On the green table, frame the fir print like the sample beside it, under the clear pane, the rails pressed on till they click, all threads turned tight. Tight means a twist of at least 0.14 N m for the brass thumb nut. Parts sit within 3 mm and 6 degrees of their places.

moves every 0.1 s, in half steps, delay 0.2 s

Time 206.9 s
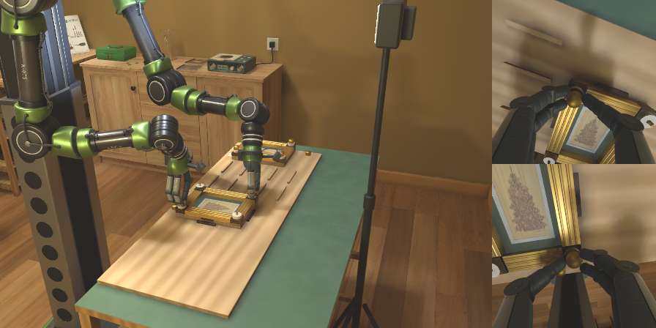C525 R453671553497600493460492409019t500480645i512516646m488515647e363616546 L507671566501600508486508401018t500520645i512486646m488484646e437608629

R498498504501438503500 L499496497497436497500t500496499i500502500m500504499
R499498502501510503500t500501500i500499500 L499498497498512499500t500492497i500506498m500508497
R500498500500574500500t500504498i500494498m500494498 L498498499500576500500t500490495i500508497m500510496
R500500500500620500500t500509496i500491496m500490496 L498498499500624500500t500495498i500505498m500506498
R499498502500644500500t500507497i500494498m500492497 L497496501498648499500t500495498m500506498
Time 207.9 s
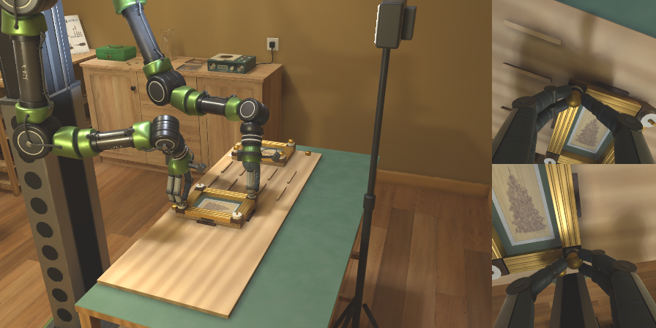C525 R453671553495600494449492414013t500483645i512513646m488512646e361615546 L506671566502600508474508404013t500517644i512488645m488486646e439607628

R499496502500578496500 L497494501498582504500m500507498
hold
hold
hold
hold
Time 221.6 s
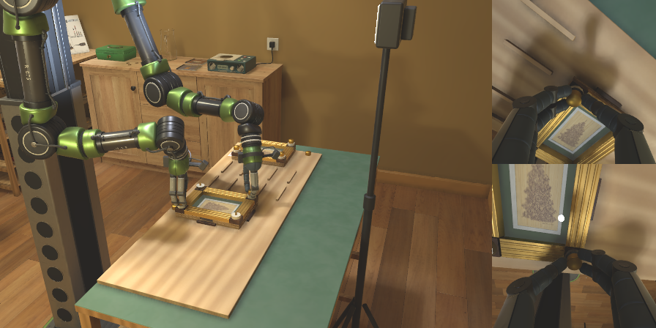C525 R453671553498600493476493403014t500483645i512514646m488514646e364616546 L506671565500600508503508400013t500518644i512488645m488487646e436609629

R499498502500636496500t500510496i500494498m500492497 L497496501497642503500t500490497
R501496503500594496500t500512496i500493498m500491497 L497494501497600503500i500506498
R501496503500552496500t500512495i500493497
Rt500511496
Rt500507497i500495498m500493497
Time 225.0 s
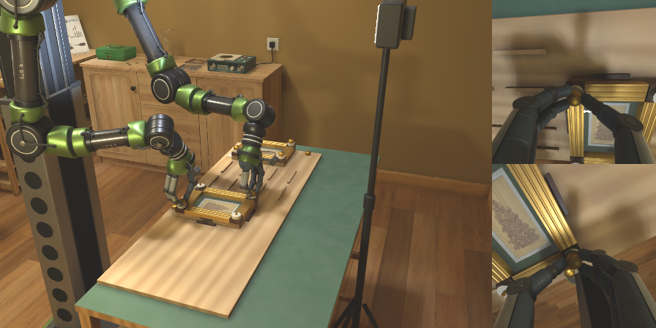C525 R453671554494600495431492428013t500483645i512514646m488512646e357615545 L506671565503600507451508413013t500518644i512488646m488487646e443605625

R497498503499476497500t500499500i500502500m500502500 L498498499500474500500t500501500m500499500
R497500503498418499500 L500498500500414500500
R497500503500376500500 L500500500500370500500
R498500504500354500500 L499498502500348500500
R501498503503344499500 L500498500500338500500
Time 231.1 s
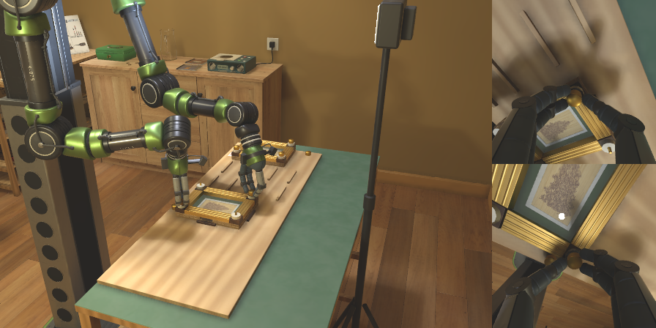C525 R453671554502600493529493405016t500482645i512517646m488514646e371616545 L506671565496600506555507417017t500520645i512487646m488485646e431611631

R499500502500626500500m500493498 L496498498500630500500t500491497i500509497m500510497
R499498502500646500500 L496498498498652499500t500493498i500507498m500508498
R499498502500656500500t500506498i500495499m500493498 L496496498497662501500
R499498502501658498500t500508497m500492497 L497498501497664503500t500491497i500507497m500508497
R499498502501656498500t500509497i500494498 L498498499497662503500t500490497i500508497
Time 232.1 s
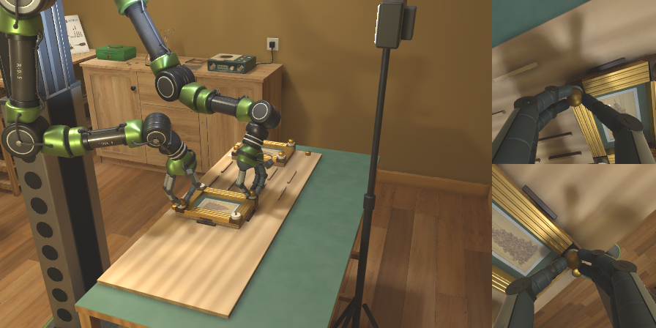C525 R453671554493600497409493460013t500483644i512513646m488512646e355614544 L506671565505600504421507439013t500518645i512489646m488487646e447602623

R497498503500388500500 L500498500500384500500
R499498502500360500500 L500498500500354500500
R499498502501348498500 L500498500498342499500
R501498503503342499500t500501499 L498498499498336499500
R499498502503342499500 L498498499498338499500
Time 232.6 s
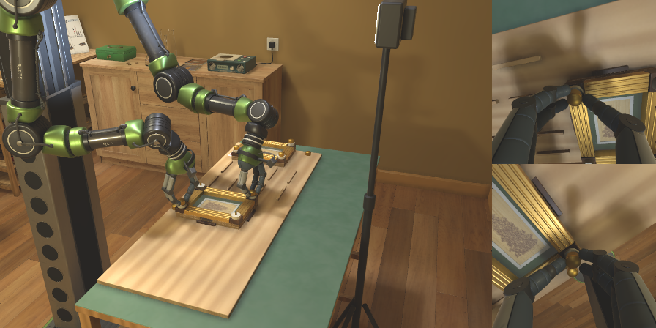C525 R453671554494600495426492433017t500481645i512515646m488514646e357615545 L506671565503600506446507416017t500520645i512487646m488485646e443605625

R499498502503346499500t500501499 L498498499498342499500
R499498502502370501500t500502501i500502501m500499501 L499498497497366497500m500501500
R498498504502410501500 L499498497497406497500t500495499i500504499m500505499
R498498504501470503500t500501500i500498499m500498499 L497498497497468497500t500490497i500508497m500509497
R499498502502538501500t500505498i500494498m500494498 L496498498498540499500t500490496i500509496m500510496
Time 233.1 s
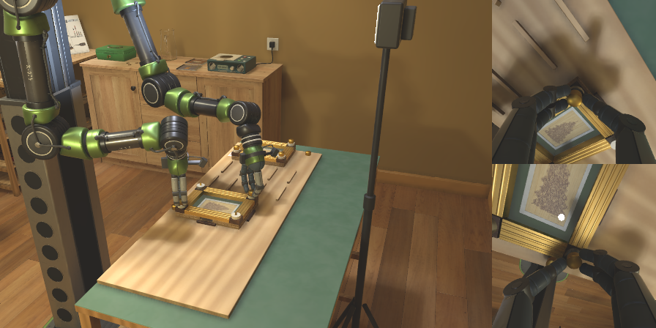C525 R453671554502600493519493402017t500481644i512516646m488514646e369616546 L506671565496600507546508412017t500520645i512487646m488485646e432610630

R502500501500594500500t500509496i500490497m500491496 L496498498500598500500t500491497i500509497m500511496
R500498500500630500500t500507497i500492498 L496498498500636500500t500491497
R500498500500648500500t500505498i500495499m500493498 L496498500497654501500
R499498502501656498500 L496496498497662501500m500509497
R499498502501658498500t500507498 L496498500497664501500m500508497
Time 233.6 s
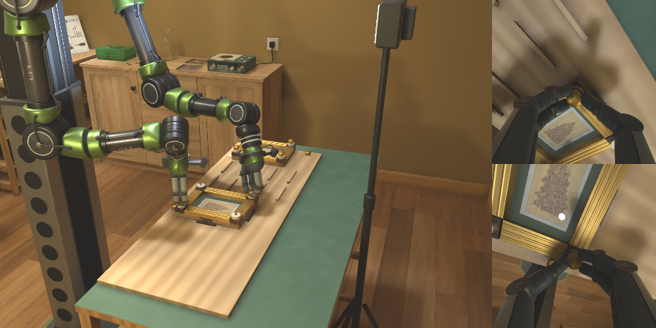C525 R453671554499600493500493400013t500484644i512513646m488513646e367616546 L506671565498600508528508404012t500518644i512489646m488487646e433610630

R499498502499654497500t500509497i500495498m500493497 L496498500497662501500
R499498502500644496500t500507498m500494498 L496496500497650503500t500492498i500505498m500506498
R499498502500606496500t500502499i500498499m500498499 L496496500498612504500t500497499i500502499m500502499
R499498502500558496500t500499500i500501500m500501500 L497496501499562502500t500501500i500499500m500499500
R497498503499488497500i500501500m500502500 L497498501499488502500t500502500i500498500m500499500
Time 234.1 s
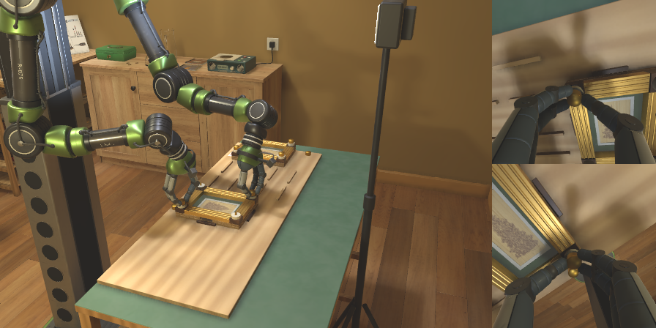C525 R453671554493600496415492448013t500483644i512513646m488512646e356614545 L506671565505600505430507429012t500518644i512490646m488487646e445603624

R497498503500428500500t500499500i500501500m500501500 L499498502500424500500
R497498503500382500500 L499498502500376500500
R498500504500356500500 L499498502500350500500
R499500502501344498500 L498498499500340500500
R501498503503340499500 L498498499498336499500
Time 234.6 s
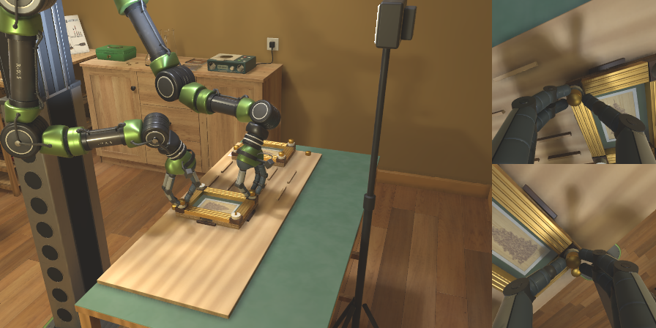C525 R453671554494600496417493445017t500480644i512515646m488514646e355614545 L506671565504600505433507426017t500520645i512487646m488485647e445604624

R501498503503344499500t500501500 L499498497498338499500
R501496503504348502500t500499501i500501501 L498498499497342497500t500502501i500499501
R499496502502376501500t500502501m500499500 L499496497497374497500t500499500i500501500m500502499
R499496502502418501500t500503501 L499498497497416497500t500494498i500505498m500506498
R499498502502484501500t500504500m500501500 L499498497496484498500t500488496i500509497m500510497
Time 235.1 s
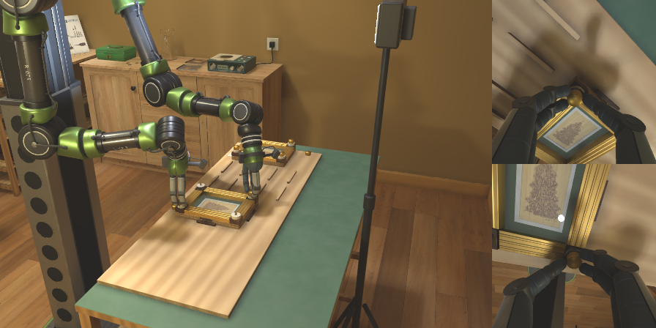C525 R453671554500600493494493400017t500481644i512516646m488514646e367616546 L506671565498600508522508403017t500521645i512487646m488486646e433610630

R499500502500552500500t500500499i500499500m500499500 L498498499498552499500i500509497
R500500500500604500500t500504498i500495498m500495498 L498498499500608500500t500491497m500510496
R500500500500636500500t500508497i500492497m500491497 L498498499500642500500
R500498500500650500500t500506498i500495498m500494498 L496498498497658501500i500508497m500509497
R499498502500656500500t500507498i500496499m500494498 L496496498497664501500
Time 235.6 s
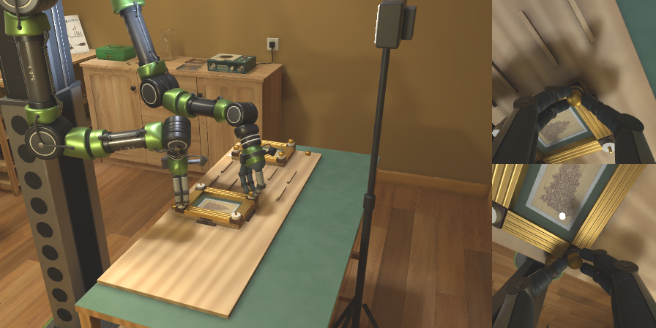C525 R453671554501600494522493403016t500482645i512516647m488515647e369616546 L506671565497600506550507413012t500518644i512489646m488488646e432610631

R499498502501658498500t500508497i500495498 L496496500497664503500
R499498502499654497500t500510496i500494498m500493497 L497498501497660503500
R500498500500636496500t500511496i500493498m500492497 L497496501497642503500
R499498502500594496500 L496496500498600504500
R499498502500552496500t500511496
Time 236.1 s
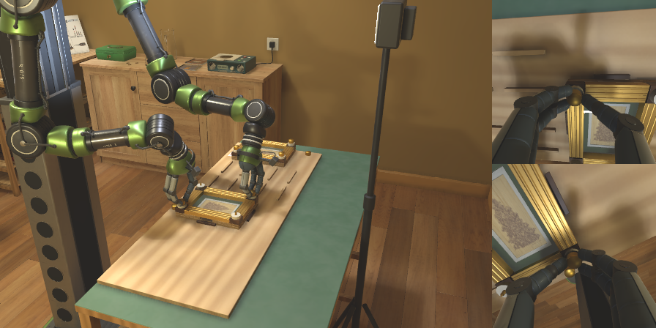C525 R453671554493600496424492436013t500483644i512514646m488512646e357615545 L506671565504600506442507419012t500518644i512489646m488488646e443605625

hold
Rt500507498i500495498m500495499
L497498503500502500500
Rm500495498
hold
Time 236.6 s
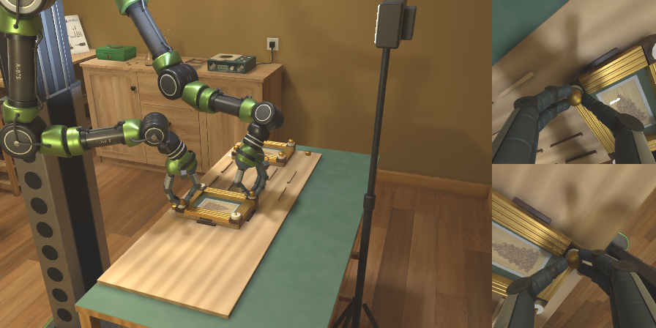C525 R453671554494600498404494472013t500484644i512514646m488512646e354614544 L506671565505600503413506451012t500518644i512489646m488488646e449601621

Rt500504499i500497499m500497499
R497498501500504500500t500501500i500499500m500499500
R497498501500494500500t500499500i500501500m500501500
R497500503500454500500t500498500i500503500m500502500
R497500503500410500500i500502500m500502500
R497500503500374500500
R497498503500354500500
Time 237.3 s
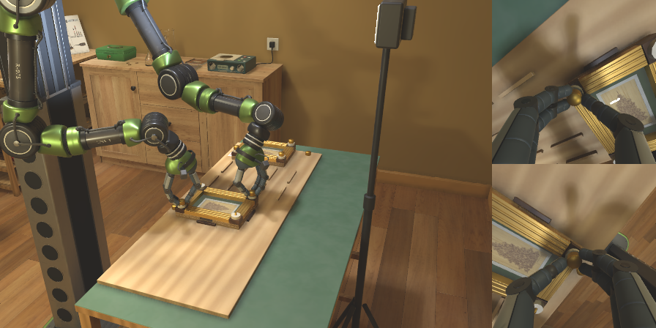C525 R453671554494600498405493468016t500481645i512516646m488514646e354614544 L506671565505600503413506451012t500518644i512489646m488488646e449601621

R499498502503344499500t500500499
R501496503503340499500
R501498503503340499500t500501499
R499496502503346499500t500503501i500496500m500498500
R499498502502384501500
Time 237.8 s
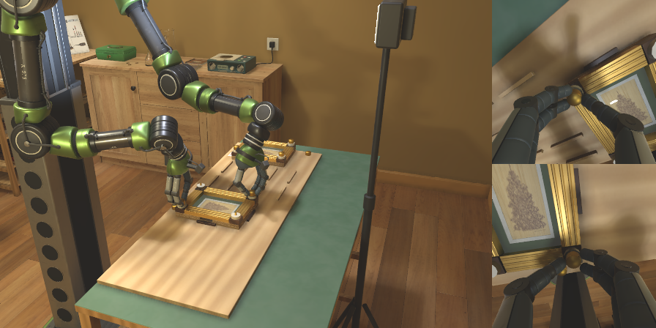C525 R453671554497600493468492406019t500480645i512517646m488515646e362616546 L506671565505600503413506451012t500518644i512489646m488488646e449601621

R498496504502436501500t500503501i500497500
R498498504501514503500t500501499m500498499
R499498502500580500500t500506497i500495498m500494498
R499500502500628500500t500510495i500491496m500490496
R499498502500650500500t500510496m500489496
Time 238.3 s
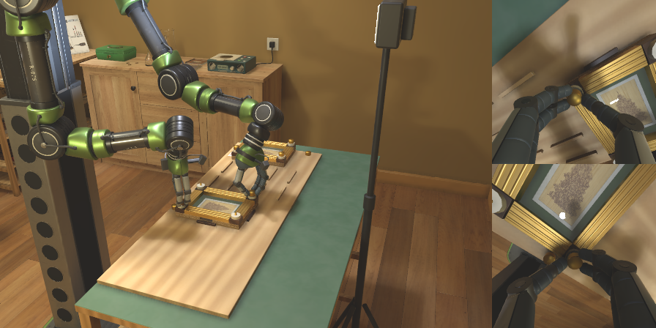C525 R453671554503600494535493407015t500482646i512515647m488515647e371616545 L506671565505600503413506451012t500518644i512489646m488488646e448601621

R497498501500658500500t500511496i500491497m500489496
R497498501501660498500i500492497
R497498501501656498500
R497498501500648496500
R499498502500612496500
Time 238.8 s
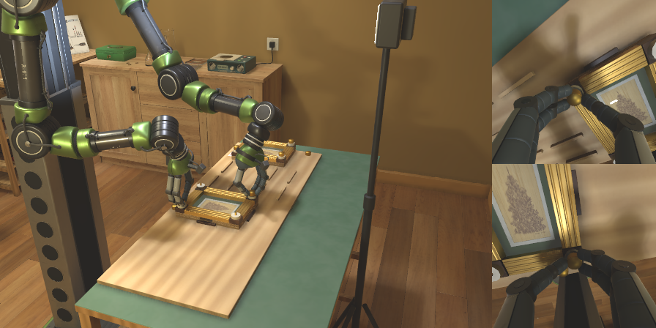C525 R453671554495600494445492417012t500483644i512513646m488513646e360615546 L506671565505600503413506451012t500518644i512489646m488488646e448601621

R498498504500568496500
hold
hold
hold
hold
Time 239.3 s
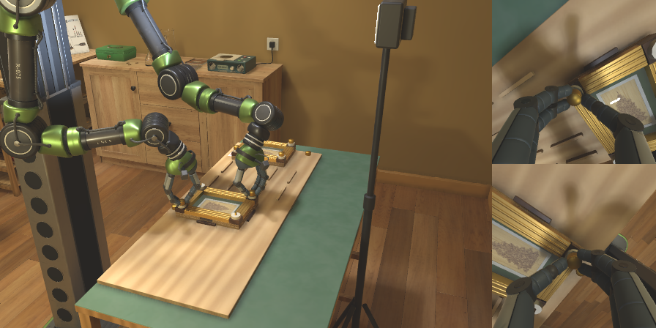C525 R453671554494600498405493471012t500483645i512513646m488512646e354614544 L506671565505600503413506451012t500518644i512489646m488488646e448601621

R497498503498504499500t500510497i500493498m500493498 L497498501500502500500t500493498i500507497m500508497
R497498503500506500500t500504499i500497499m500497499 L497498501500504500500t500497499i500503499m500503499
R497498503500502500500t500499500i500501500m500501500 Lt500501500i500499500m500499500
R497498503500490500500t500498500i500502500m500502500 L497498501500492500500t500502500i500498500m500498500
R497498503500454500500t500497500i500503500m500503500 L497498501500456500500t500502500i500498500m500498500
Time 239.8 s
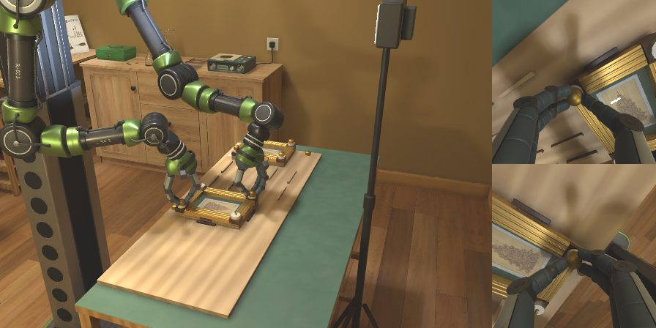C525 R453671554494600498404494474013t500483645i512513646m488513646e353614544 L506671565505600503412506452013t500518644i512488646m488487647e449601621

R497500501500414500500 L500498500501414498500
R497500501500376500500 L500498500501376498500
R499498502500354500500 L500498500498352499500t500498500
R501498503501340498500 L500498500498342499500t500497500i500498500m500498500
R501496503503338499500t500499500i500498500m500498500 L498498499498340499500t500500501i500502500m500503500
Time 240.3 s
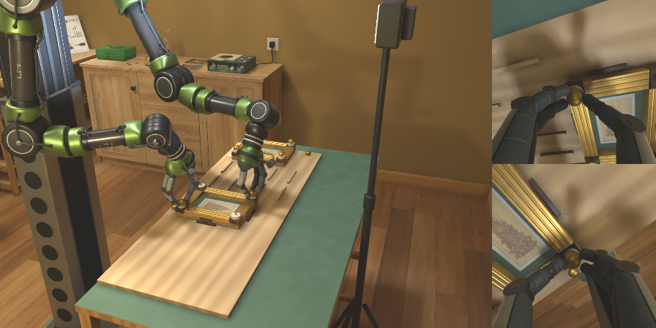C525 R453671554494600496418493443020t500479645i512517646m488516647e355614545 L506671565504600506433507426018t500520644i512486646m488485647e445603624

R501496503503370499500i500495500m500495500 L498498499498372499500t500503501i500504500m500505500
R501496503503416499500 L498498499496418498500
R499498502502462501500i500501500m500495500 Li500505500m500500499
R499500502502492501500t500502500i500498499m500498499 L496498498498492499500t500497499i500502499m500504498
R499500502500538500500t500509497i500492497m500493497 L496498498500536500500t500486495i500509496m500512495
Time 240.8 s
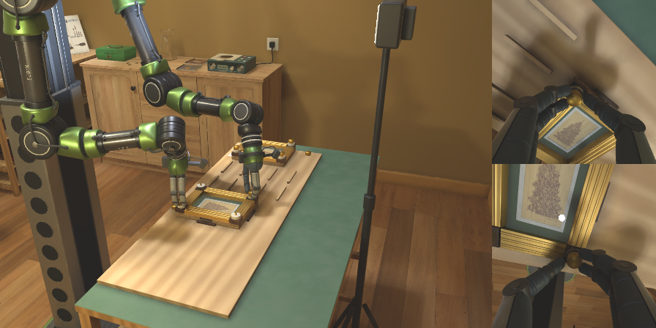C525 R453671554500600494500494400019t500478645i512515647m488513647e366616546 L506671565498600507522507403018t500522645i512488647m488486648e434609630

R502500501498584499500t500518493i500484494m500486494 L496498498500584500500t500477490i500516492m500519492
R500498500498626499500t500523489i500480491m500481491 L496498500500626500500t500476489i500519491m500520491
R500498500498648499500 L496498500500648500500t500482492i500515493m500516493
R500498500501654498500t500522490i500481492m500481491 L496496500497656501500t500483493m500514494
R499498502501652498500m500482491 L497496501497654501500t500486495i500512495m500512495
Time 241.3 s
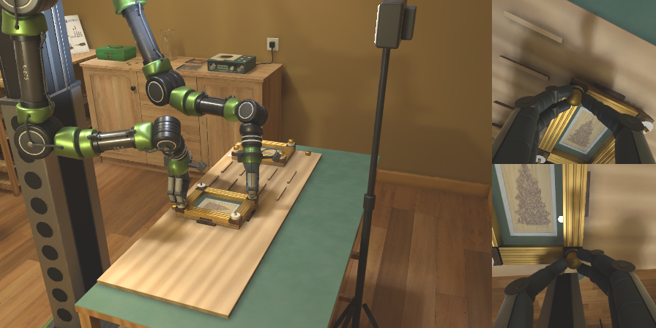C525 R453671554497600493461493408011t500483643i512512646m488510646e363616546 L506671565501600507484507402011t500518644i512490646m488489646e437608629

R501496503502624496500 L497496501497624503500
R501496503500580496500 L497496501498580504500t500484494i500514494m500513495
Lt500481492i500516492m500515493
Lt500479491i500519491m500516493
L497498501500504500500t500478490i500521490
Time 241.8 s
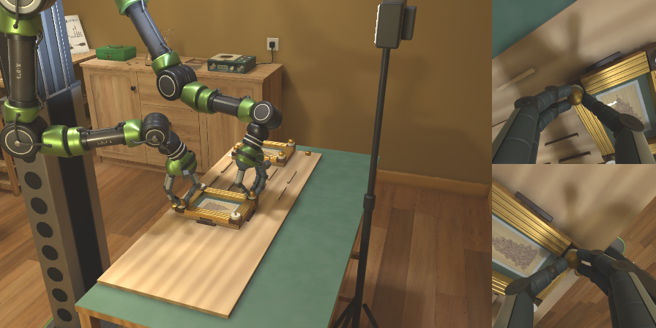C525 R453671554493600498406493467011t500483643i512512646m488510646e354614544 L506671565505600503416506446011t500518644i512489646m488491646e447602622

hold
Rt500520491i500482492m500483492 Lt500480490i500520490m500514493
Rt500510496i500491496m500491496 L497498501500502500500t500490496i500510496m500507497
R500498500500504500500t500499500i500500501m500500501 L497498501500504500500t500501500i500500501m500499500
Rt500498500i500502500m500501500 Lt500502500i500499500m500499500
R497498501500500500500t500498500i500502500m500502500 L497498501500500500500t500503501i500498500m500498500
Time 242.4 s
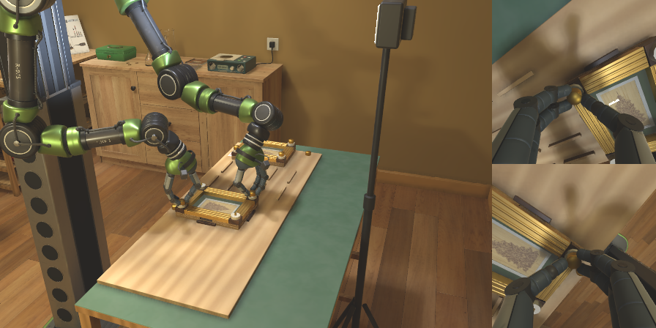C525 R453671554494600498405493470012t500483644i512512646m488511646e354614544 L506671565505600503414506449011t500518644i512488647m488491646e448601621

R497500501500470500500m500501499 L500498500500470500500t500502500m500498500
R497500503500428500500t500499500 L501498498500426500500i500499499
R497500503500386500500 L502498496501384498500t500499499
R497498503500358500500 L499500497500356500500t500498500
R498498504503342499500 L498498499498344499500t500497500m500500499
